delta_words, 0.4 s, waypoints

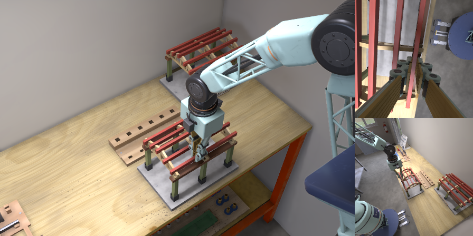R 101 1183 883, 0 100 0, 60 0 -80, 8. Base. Camera 1379, 2 75 66, 100 -3 0

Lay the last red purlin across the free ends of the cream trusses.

R right 12 away 8 tipaway 0 close 8 B500500500
